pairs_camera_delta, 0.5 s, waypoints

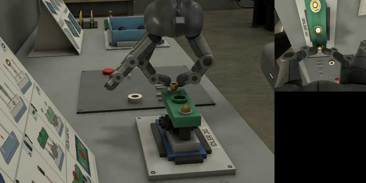R 73 -15 782, 2 94 35, -100 1 4, 10, tips 0 -19 158, 30 124 158, 0 14 160, -30 120 161. Camera 1231, -2 -94 -35

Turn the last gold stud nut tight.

position x=+1 y=+0 z=+2 rotation rx=+1.4 ry=+51.8 rz=+19.3 grip=-10 thumb thumb_x=+0 thumb_y=+6 thumb_z=-3 index index_x=+0 index_y=-10 index_z=+9 middle middle_x=+0 middle_y=-8 middle_z=-4 ring ring_x=+0 ring_y=-7 ring_z=+6
